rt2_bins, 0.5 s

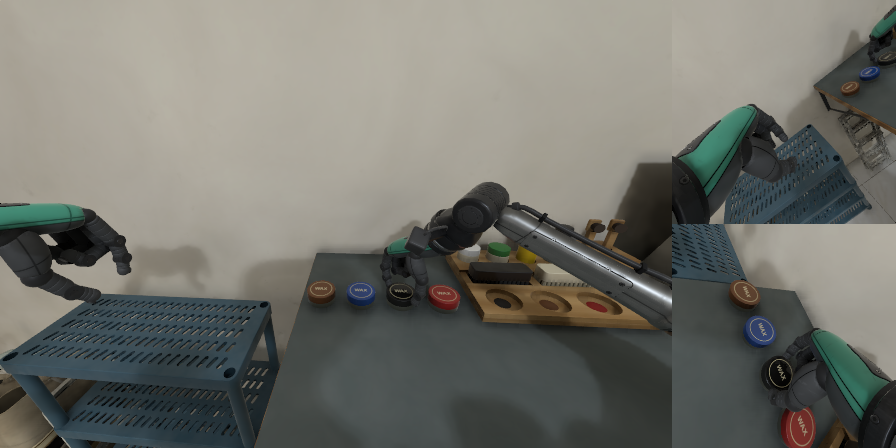R 603 -68 28, 0 0 -100, 76 65 -1, 32, tips 15 14 124, 15 79 125, 7 44 65, -10 41 58, -21 40 53. L 432 328 159, 23 -15 -96, -95 16 -25, 14, tips 15 -26 124, 15 -68 125, 6 -43 74, -10 -40 66, -21 -39 60. Base. Head 6 10. Camera 205 10 341, 91 10 -40, 10 -99 -3

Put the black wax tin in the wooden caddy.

0 128 124 148 128 128 128 210 128 128 128 128 128 128 128 129 127 128 129 127 128 129 127 128 128 128 128 128 128 217 128 128 128 128 128 128 128 128 128 128 128 128 128 128 128 128 128 128 128 128
